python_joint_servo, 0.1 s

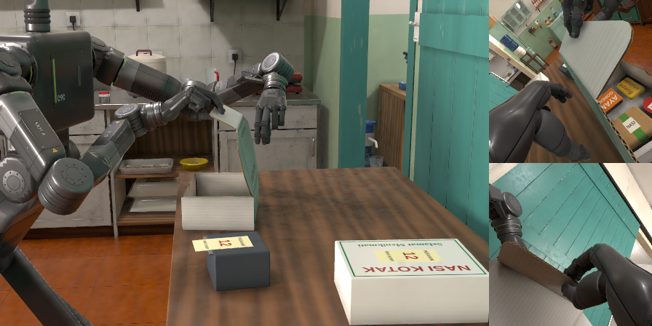R joints 44 19 -73 122 -50 -74 73, 469 36 277, 91 18 -38, 38 7 92, 0, tips 16 37 123, 24 50 125, 5 50 125, -10 43 56, -22 42 51. L joints 61 23 -31 66 86 -90 -59, 561 132 191, 2 -20 -98, -8 98 -20, 90, tips 15 6 124, 24 -100 125, 6 -99 125, -10 -40 66, -22 -39 59. Torso joints 314. Base. Camera 973 -1507 543, -27 93 -24, 96 27 -1
right.servo_j([0.766, 0.328, -1.277, 2.127, -0.878, -1.285, 1.280])
right.gripper.move(0.000)
right.move_thumb(0.016, 0.037, 0.123)
right.move_index(0.024, 0.050, 0.125)
right.move_middle(0.005, 0.050, 0.125)
right.move_ring(-0.010, 0.043, 0.056)
right.move_little(-0.022, 0.042, 0.051)
left.servo_j([1.066, 0.406, -0.533, 1.154, 1.501, -1.578, -1.021])
left.gripper.move(0.090)
left.move_thumb(0.015, 0.006, 0.124)
left.move_index(0.024, -0.100, 0.125)
left.move_middle(0.006, -0.099, 0.125)
left.move_ring(-0.010, -0.040, 0.066)
left.move_little(-0.022, -0.039, 0.059)
torso.move(0.314)
base.move(0.000, 0.000, 0.000)

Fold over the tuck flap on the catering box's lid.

right.servo_j([0.706, 0.354, -1.368, 1.990, -1.203, -1.232, 1.531])
right.move_thumb(0.017, 0.042, 0.122)
right.move_index(0.021, 0.043, 0.122)
right.move_middle(0.005, 0.044, 0.122)
left.servo_j([1.068, 0.406, -0.533, 1.153, 1.501, -1.579, -1.021])
left.move_thumb(0.015, 0.005, 0.124)
